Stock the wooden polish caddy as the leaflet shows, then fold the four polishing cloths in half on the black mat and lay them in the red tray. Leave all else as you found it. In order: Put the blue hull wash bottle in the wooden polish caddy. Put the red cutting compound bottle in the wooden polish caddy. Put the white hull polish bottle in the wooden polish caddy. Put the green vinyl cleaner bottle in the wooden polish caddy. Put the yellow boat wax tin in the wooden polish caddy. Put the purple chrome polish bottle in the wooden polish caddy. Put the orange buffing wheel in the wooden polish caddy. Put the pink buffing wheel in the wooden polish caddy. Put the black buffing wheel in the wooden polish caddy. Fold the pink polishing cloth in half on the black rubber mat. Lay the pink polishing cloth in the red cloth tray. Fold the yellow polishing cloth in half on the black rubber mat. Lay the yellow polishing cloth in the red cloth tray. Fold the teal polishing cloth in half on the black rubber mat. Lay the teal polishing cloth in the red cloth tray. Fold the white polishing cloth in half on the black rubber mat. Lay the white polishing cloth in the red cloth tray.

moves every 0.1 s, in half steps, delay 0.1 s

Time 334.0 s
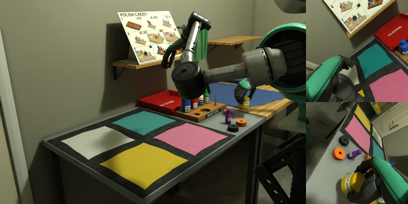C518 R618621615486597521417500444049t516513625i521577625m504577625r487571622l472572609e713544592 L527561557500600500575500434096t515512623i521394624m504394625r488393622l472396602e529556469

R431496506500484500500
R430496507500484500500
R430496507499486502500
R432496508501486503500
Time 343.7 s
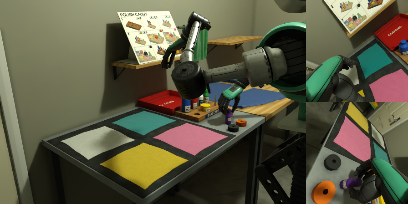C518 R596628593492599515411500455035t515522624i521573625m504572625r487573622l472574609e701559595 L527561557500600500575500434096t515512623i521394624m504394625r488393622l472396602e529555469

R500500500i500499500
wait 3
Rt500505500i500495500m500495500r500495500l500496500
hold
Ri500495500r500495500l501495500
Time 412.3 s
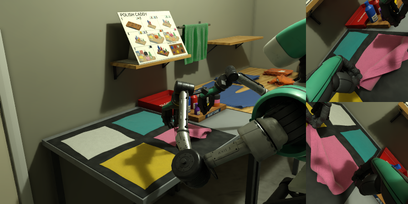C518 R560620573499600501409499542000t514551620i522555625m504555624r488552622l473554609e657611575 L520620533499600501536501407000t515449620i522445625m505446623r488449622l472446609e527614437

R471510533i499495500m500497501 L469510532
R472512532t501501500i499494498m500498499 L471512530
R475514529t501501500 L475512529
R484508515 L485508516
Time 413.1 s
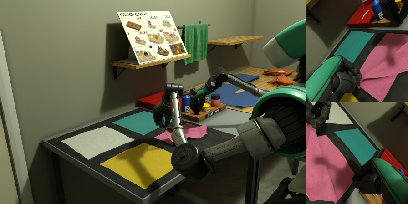C518 R553624581499600501409499542000t514546623i522554626m504553625r488551622l473553609e653610575 L512624541499600501536501407000t515449620i522445625m505446623r488449622l472446609e527614443

Rt501500499
R500500497
R500500492t500497500i500499499m500501500r500502500l500502500
R501504483t500492501i500504500m500503500r500505500l500505500
R504506472500502500500t500489501i500508501m500506500r500508500l499507500
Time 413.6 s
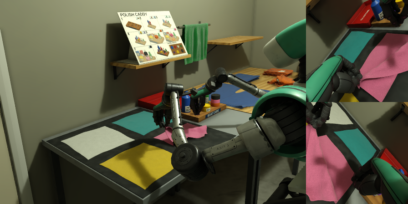C518 R553624580499600501409498542000t514545623i522554626m504553625r488552622l473554609e653611574 L512623541499600501536502407000t515449620i522445625m505446623r488449622l472446609e527614443

R504510461500504500500i500505500m500504500r500506500l500506500
R503512453500504500500t500492500i500506499m500507500r500507500l500506500
R503512448500504500500t500496500i499502499m500504500r500504500
R503512445500504500500t501493501i499507500m500508500r500508500l500507500
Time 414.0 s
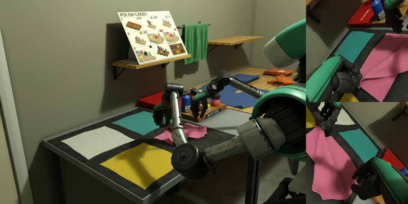C518 R553626572499600501410498544012t514533624i522561625m504560625r488560622l472562609e653613573 L512624541499600501536502407000t515449620i522445625m505446623r488449622l472446609e527614443

R503514448t501496501i499503500m500504500r500505500l500505500
R503514451500502500500t501493501i500507500m500507500r500507500l500508500
R503516456500504500500t500497500i500503500m500503500r500503500l500504500
R503520465t500495500i500505500m500505500r500505500l500505500
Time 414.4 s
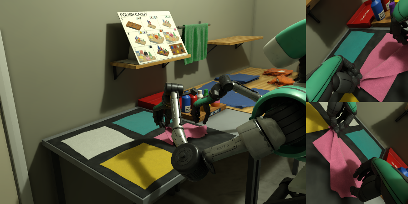C518 R554629561499600502411498546025t515527625i521567625m504567625r488568622l472570610e651616571 L512624541499600501536502407000t515449620i522445625m505446623r488449622l472446609e527614443

R502522476
R500522486
R500524492
R500522494
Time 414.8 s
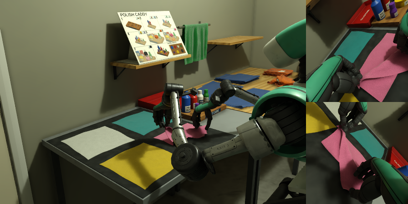C518 R554634556499600502412498547032t515523624i521570625m504570625r487571622l472573609e652619569 L512623541499600501536502407000t515449620i522445625m505446623r488449622l472446609e527614443

R500518497
R501512499
R501508499
hold
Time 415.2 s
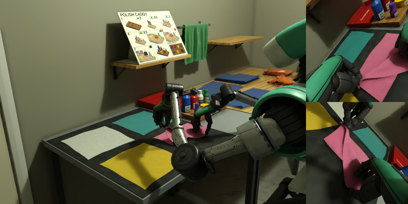C518 R554638555499600502412498547032t515523624i521571625m504571625r487571622l472573609e653620569 L512624541499600501536502407000t515449620i522445625m505446623r488449622l472446609e527614443

hold
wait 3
R499498499
hold
R500498500
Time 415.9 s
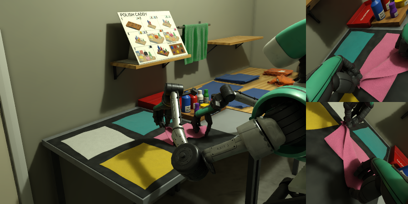C518 R554638555499600502412498547032t515523624i521571625m504571625r487571622l472573609e652620569 L512624541499600501536502407000t515449620i522445625m505446623r488449622l472446609e527614443

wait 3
R500502500
R500504500
R500508500
R499510499
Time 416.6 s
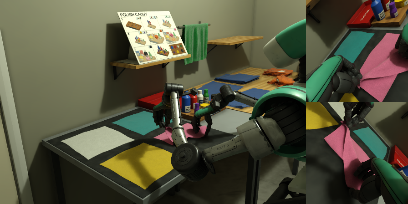C518 R554639555499600502412498547032t515523624i521571625m504571625r487571622l472573609e653620568 L512624541499600501536502407000t515449620i522445625m505446623r488449622l472446609e527614443

R499512499
R500512500
R500510500
R501510501
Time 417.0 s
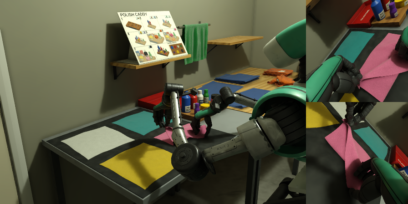C518 R554641555499600502412498547032t515523624i521571625m504570625r488570621l472573609e653621568 L512623541499600501536502407000t515449620i522445625m505446623r488449622l472446609e527614443

hold
R500504500
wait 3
Rt500501500i500499500r500498500l500499500
Rm500499500r500499500
Rt500503500i500498500m500498500r500498500l500498500
R501504499t500505499m500499500r500495500l500495500
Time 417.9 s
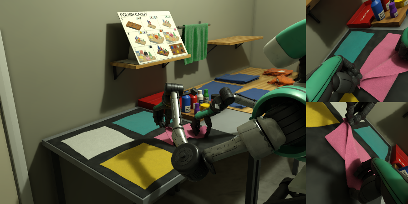C518 R554641555499600501412498547032t515523624i521570625m504570625r488570621l472572609e653621568 L512623541499600501536502407000t515449620i522445625m505446623r488449622l472446609e527614443

Rt501511498i500495499m500498500l500495500
Rt502517496i500492498m500497499r500496500l500496500
Rt502517496i500492498m500496499r500498500
Rt501512497i500492498m500496499r500498500l500498500
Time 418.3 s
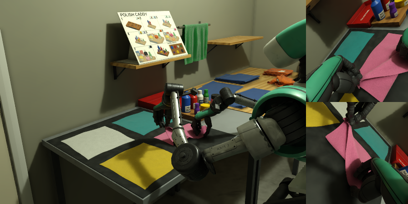C518 R554641555499600502412498547016t516535622i521565625m504567624r488565621l472567610e653621568 L512624541499600501536502407000t515449620i522445625m505446623r488449622l472446609e527614443

Rt500504499r500497500l500497500
Rm500498500r500497500l501497500
Rt499498501i500498500r500497500l501497500
R501500499t500500501m500498500
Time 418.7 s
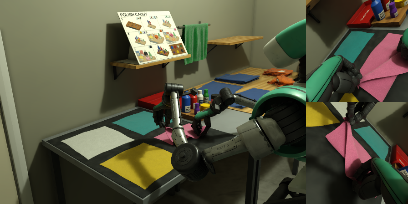C518 R554641555499600502412498547005t516542620i521559623m504564624r488561621l473564610e653621568 L512623541499600501536502407000t515449620i522445625m505446623r488449622l472446609e527614443

Rl500498500
Rt500505498i500496499m500497499r500498500l500498500
Rt500504499m500497500
Rt501511496i499491498m500496499r500498500l500498500
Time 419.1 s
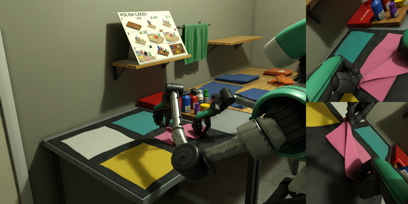C518 R554641555499600502412498547001t516544620i521559624m504561624r488559621l473561610e653621568 L512624541499600501536502407000t515449620i522445625m505446623r488449622l472446609e527614443

R501500499t502513494i499490497m500495499
Rt502514494i499489497m500495499r500498500l500498500
Rt502514493i500488496r500498500
R503502500i500487496m500496499r500498500l500498500
Rt502515493m500495498r500498500l500498500
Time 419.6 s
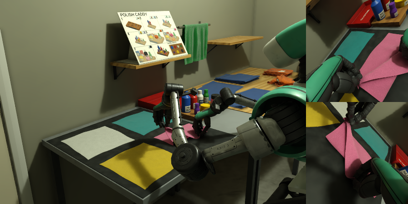C518 R554641555498600502412498547000t516546620i521558624m504558624r488557621l473559610e653621568 L512624541499600501536502407000t515449620i522445625m505446623r488449622l472446609e527614443

Ri499486495r500498500
Rl500498500
Rt502515493
Rm501495499r500499500
Ri499485495
R501502499
R501500499t502516493m500495498r500499500l500499500
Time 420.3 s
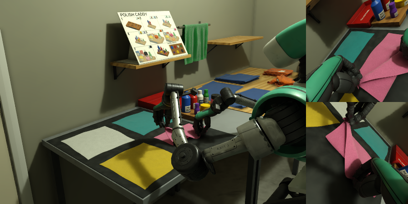C518 R554641555498600502412498547000t517546620i521558625m504556624r488554621l472556610e654621568 L512624541499600501536502407000t515449620i522445625m505446623r488449622l472446609e527614443

R500496500i499484494
R500490500t502517492m500494498r500498500l500498500
R500484503
R500478503
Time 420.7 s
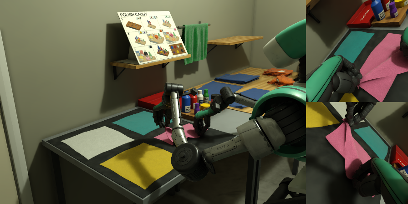C518 R554639555499600502412498547000t517547621i521558626m504556625r488552622l472554610e653621568 L512624541499600501536502407000t515449620i522445625m505446623r488449622l472446609e527614443

R498476504t501517492i499483494m501494497
R497476506
R498478507t501518491e494486508
R498478510m500493497r500499500l500499500
